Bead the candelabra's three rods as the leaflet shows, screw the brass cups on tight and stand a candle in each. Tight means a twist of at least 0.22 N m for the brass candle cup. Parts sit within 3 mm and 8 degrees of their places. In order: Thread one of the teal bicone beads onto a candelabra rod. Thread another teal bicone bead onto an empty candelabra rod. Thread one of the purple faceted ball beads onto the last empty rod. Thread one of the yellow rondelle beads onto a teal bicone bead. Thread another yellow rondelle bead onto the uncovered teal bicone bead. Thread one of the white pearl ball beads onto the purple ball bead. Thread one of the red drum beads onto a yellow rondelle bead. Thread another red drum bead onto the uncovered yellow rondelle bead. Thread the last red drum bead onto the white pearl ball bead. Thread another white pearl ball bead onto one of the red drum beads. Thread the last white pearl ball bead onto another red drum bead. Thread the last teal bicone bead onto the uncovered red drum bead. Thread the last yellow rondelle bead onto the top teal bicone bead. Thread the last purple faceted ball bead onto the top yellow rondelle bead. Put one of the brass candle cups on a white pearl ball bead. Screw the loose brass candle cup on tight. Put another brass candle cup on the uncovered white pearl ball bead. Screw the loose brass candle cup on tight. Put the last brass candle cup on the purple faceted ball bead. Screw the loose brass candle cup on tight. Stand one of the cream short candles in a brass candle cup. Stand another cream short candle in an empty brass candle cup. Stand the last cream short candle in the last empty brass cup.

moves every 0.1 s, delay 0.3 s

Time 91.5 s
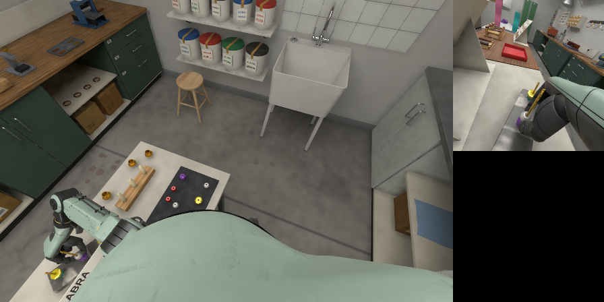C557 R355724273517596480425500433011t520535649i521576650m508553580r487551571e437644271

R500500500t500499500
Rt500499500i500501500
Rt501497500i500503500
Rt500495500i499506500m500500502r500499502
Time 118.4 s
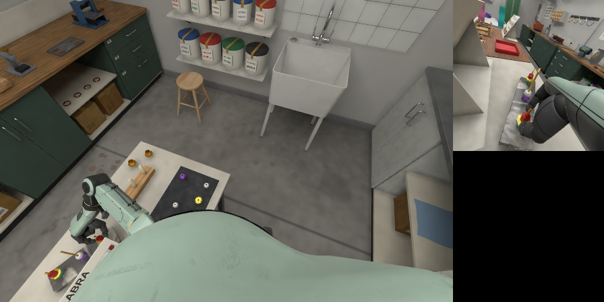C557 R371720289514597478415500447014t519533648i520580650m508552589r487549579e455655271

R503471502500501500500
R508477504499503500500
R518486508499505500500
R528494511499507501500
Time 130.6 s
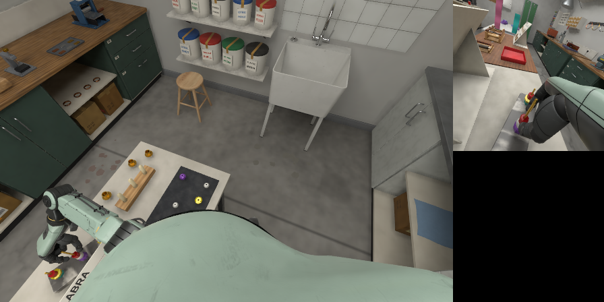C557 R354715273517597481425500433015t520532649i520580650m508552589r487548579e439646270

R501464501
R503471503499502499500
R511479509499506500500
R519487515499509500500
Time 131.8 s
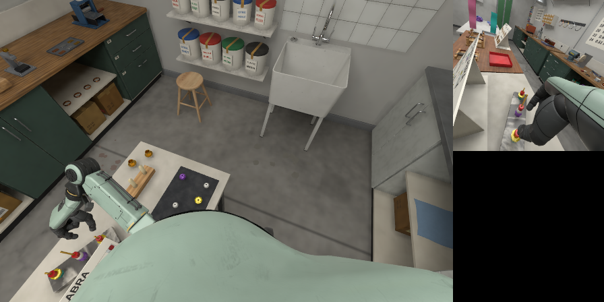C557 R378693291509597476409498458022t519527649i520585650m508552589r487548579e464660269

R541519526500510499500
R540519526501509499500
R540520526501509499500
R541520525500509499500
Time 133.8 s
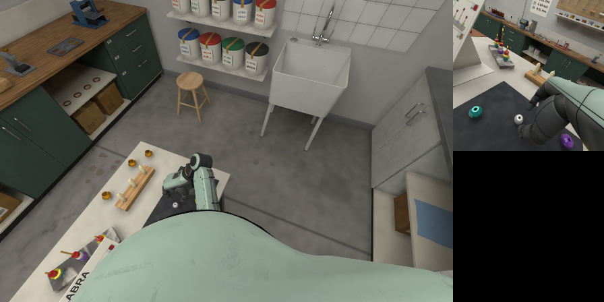C557 R443724331496597474401500514022t519527649i520585650m508552589r487548579e493667262

R496503497
R492508495
R492515495
R494520496
R498520498
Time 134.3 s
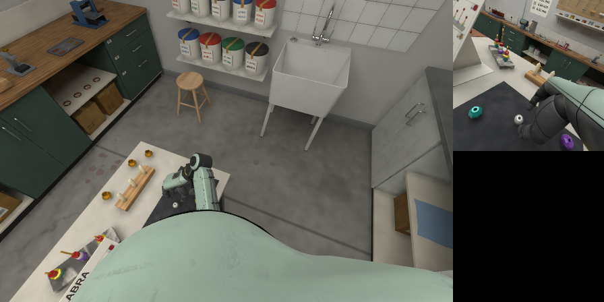C557 R443725331496597474401500514022t519527649i520585650m508552589r487548579e492667262

R500517500
R500513500
R500508500
R500503500
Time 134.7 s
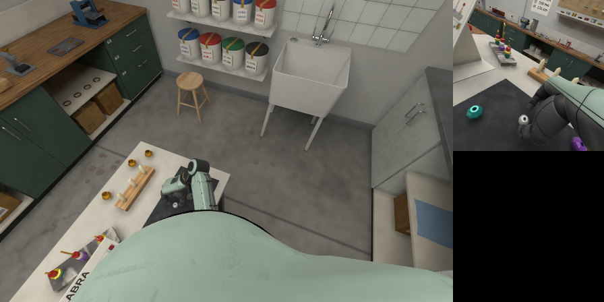C557 R440733329496596474401500514022t519527649i520585650m508552589r487548579e492667262

hold
Rt500503500i500498500
Rt500506500i501495500
hold
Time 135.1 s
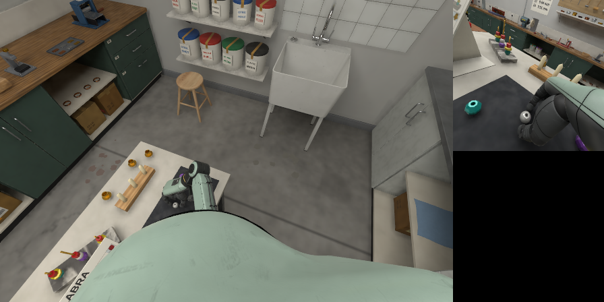C557 R440737329496597474401500514022t519527649i520585650m508552589r487548579e492667262

Rt500505500i501495500
Rt500504500i500495500
Rt500504500i500495500
Rt500504500i500495500
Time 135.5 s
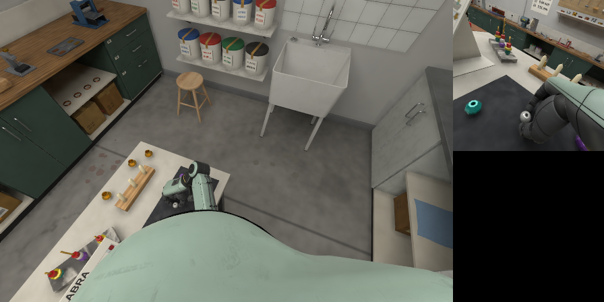C557 R440737329496597474401500514014t520533649i521580650m508552589r487548579e492667262

Rt500502499i500497499
Rt500504498i501495498m500500497r500501497
Rm500499496r500500496
Rt500506499i501494499
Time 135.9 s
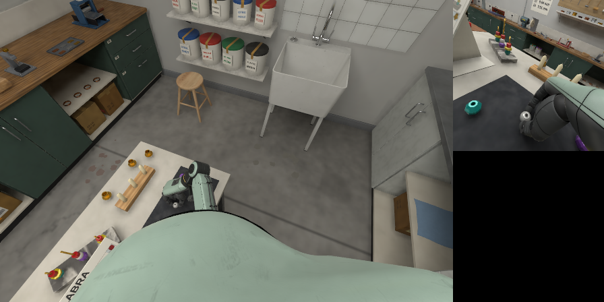C557 R440737329496597474401500514010t520535649i520577651m508552589r487548579e492667262

Rm500500496r500500497
Rm500500496r500501497
R500499500
R500493500m500501497r500501498
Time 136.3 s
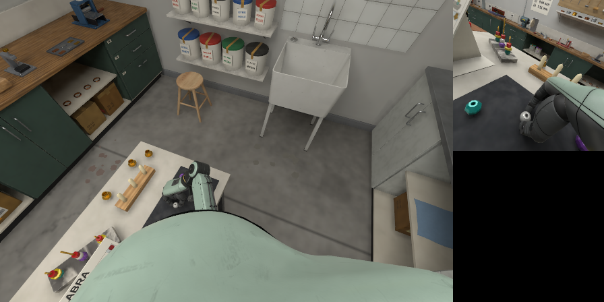C557 R440737329496597474401500514009t519535648i521576650m508551586r487548575e492667262

R499487500
R494483499500499500500
R488482498500497500500
R477481497500495500500
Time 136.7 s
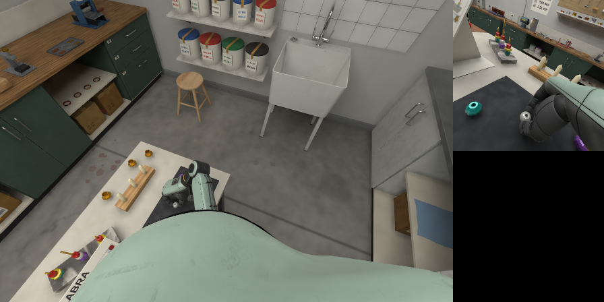C557 R440735329496597474401500514010t519535649i521576650m508552581r487550572e492667262

R468480496500494500500
R460480493500493500500
R455480491500493500500
R453481489499493500500
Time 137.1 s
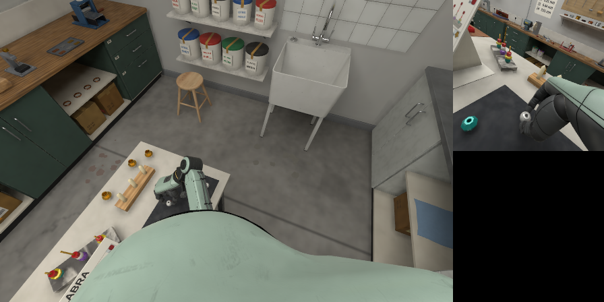C557 R432726328498597475400500509010t519535649i521576650m508553580r487550572e490667263

R452482487499493501500
R453483485500493501500
R454485484500493501500
R453486483500492501500
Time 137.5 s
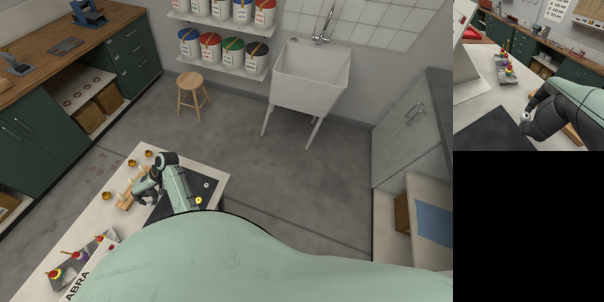C557 R413718324502597474400501497010t519535649i521576650m508553580r487550572e483665268

R453486481500492501500
R454487479500493501500
R455489477500493501500
R456489474499492501500
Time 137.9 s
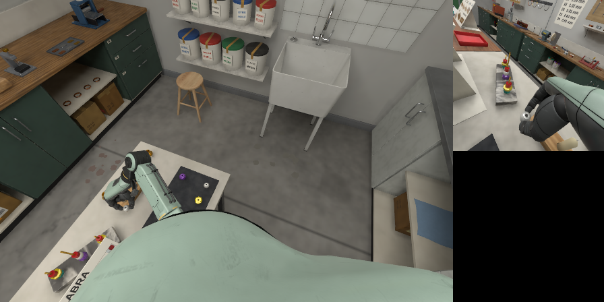C557 R392711316505597475401501485010t519535649i521576650m508553580r487550572e473661272

R457490473499492501500
R458491471500492501500
R460492469500492501500
R461493467500491501500
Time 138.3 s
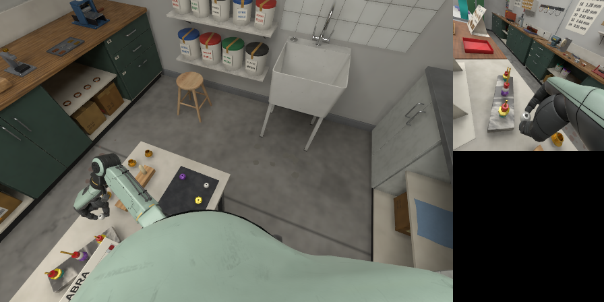C557 R372706305508597475404501473010t519535649i521576650m508553580r487550572e461656275

R463495465500491501500
R466496462500491501500
R469498461500491501500t501506499r500500499
R474499463500491501500
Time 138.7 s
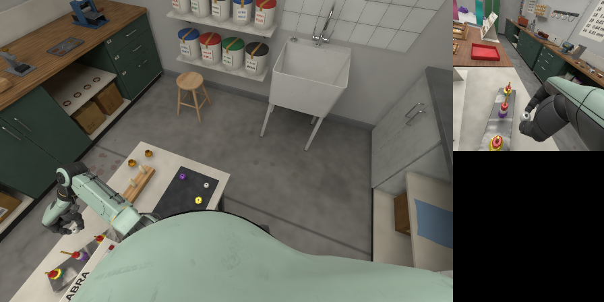C557 R352703289511597477409501459010t519535649i521576650m508553580r487550572e444648274

R480501467500491500500
R486503473499493500500
R491503478499494501500
R496503486500496501500
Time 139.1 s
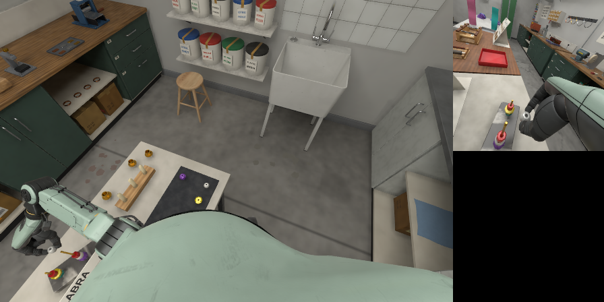C557 R341702274514597478415501447010t520535649i521576650m508553580r487550571e435643271

R498503492500498501500
R499502497
hold
hold
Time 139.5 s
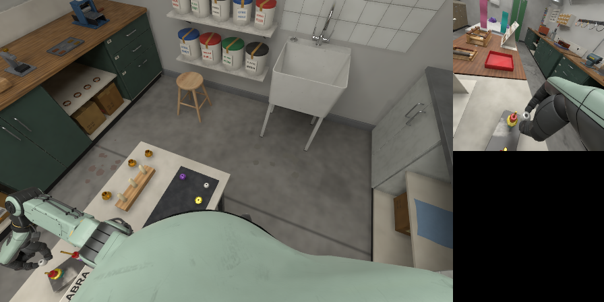C557 R338704266516597479420500440010t520535649i521576650m508553580r487550571e429639268

hold
hold
R501500493
R501501487
R502504484
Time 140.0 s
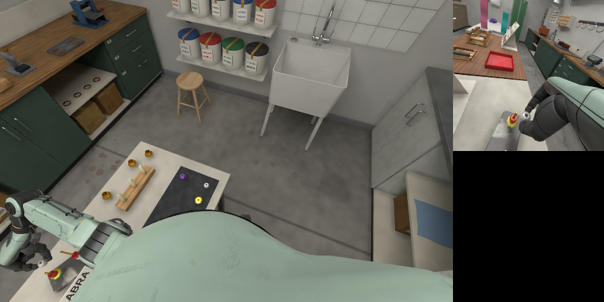C557 R337704265515597479420500440010t520535649i521576650m508553580r487550571e429639268

R502507485
R501508491
R501508497
R500507500
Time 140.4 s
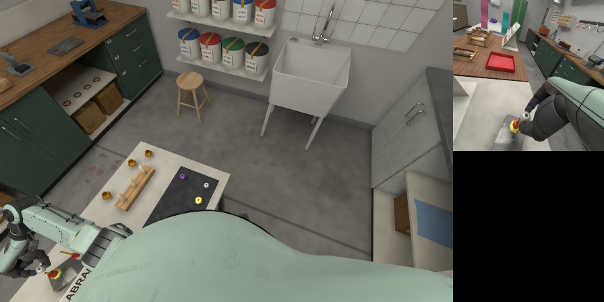C557 R338706260515597479420500440010t520535649i521576650m508553580r487550571e430641265

R500506500
R500506500
R500507500
R500510500
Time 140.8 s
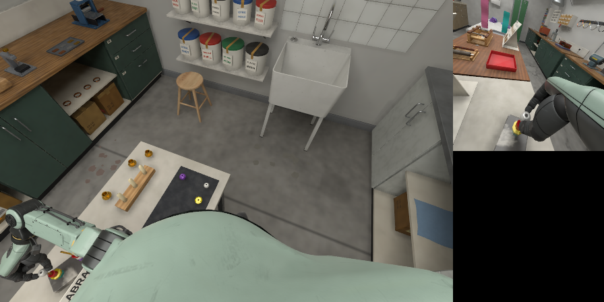C557 R338709258515597479420500440010t520535649i521576650m508553580r487550571e431641264

R500512500
R500510500
R500507500t501504499i501496499
R501504500t500501500i500499500
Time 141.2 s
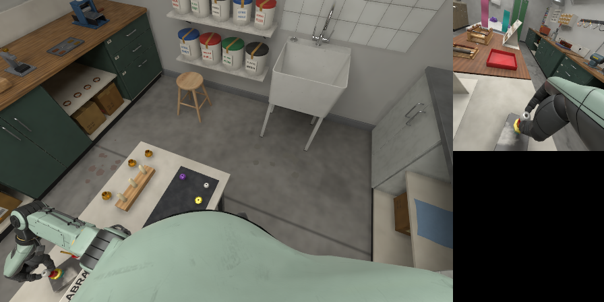C557 R338714258515597479420500440010t520535649i521576650m508553580r487550571e429640265

Rt500499500i500501500
hold
Rt500499500i500501500
Rt500499500
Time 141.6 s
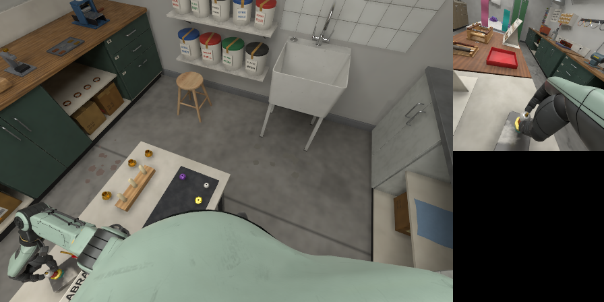C557 R338716258515597479420500440011t520535649i521577651m508553580r487550571e429639265

Rt500497500i499503500
R500500500t500496500i499505500m500500502r500499503
Rm500499506r500499505
Ri500502500m500500506r500499506
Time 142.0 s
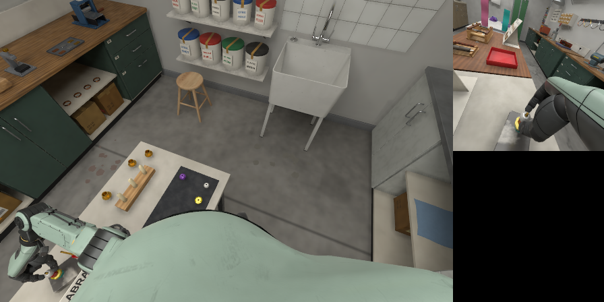C557 R338716258515597479420500440014t520533649i521579651m508553580r487550571e429640265

Rm499500506r500500505
Rm499500503
Rm500500502r500500502
Rm500500501
